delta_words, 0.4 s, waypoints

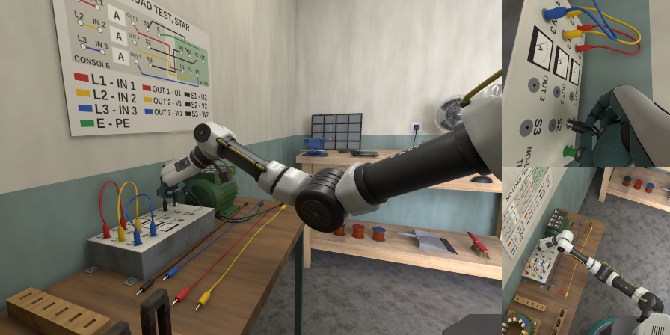R -229 201 698, -34 78 53, -85 -1 -52, 0, tips 18 37 105, 19 56 108, 7 44 63, -10 41 57, -22 41 51. Base. Camera 306, 0 17 99, 100 2 0

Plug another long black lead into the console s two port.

R right 3 up 15 away 4 tipaway 9 cw 4 tipleft 5t502516491i503484489m500501500r499500500l500500500 B500500500
